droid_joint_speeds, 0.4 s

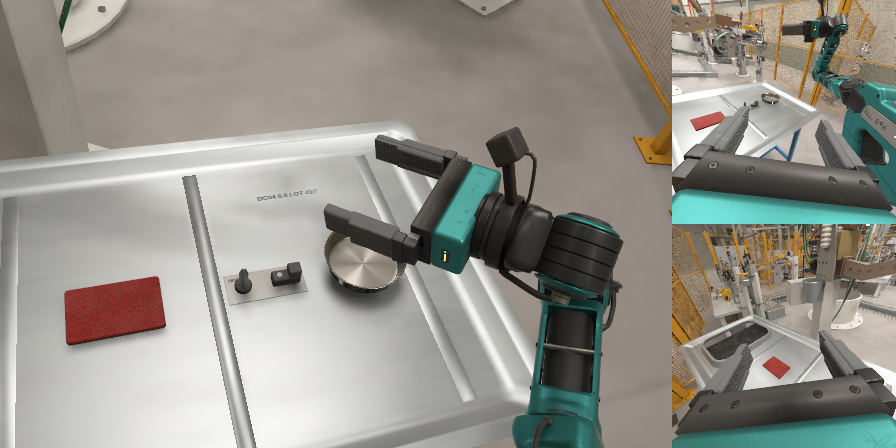R joints 52 81 17 136 -105 90 36, 353 -351 463, 98 -5 -20, -2 -99 12, 94. L joints 43 38 -9 121 -59 73 -28, 352 91 337, -5 -99 -13, -100 5 -3, 94. Torso joints 174. Camera 233 60 890, 21 -62 -76, -88 -46 13

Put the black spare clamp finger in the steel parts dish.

[-0.41, -0.10, -0.13, 0.22, -0.50, 0.39, 0.41, 0.04, 0.00, 0.00, 0.00, 0.00, 0.00, 0.00, 0.00, 0.00, 0.000]
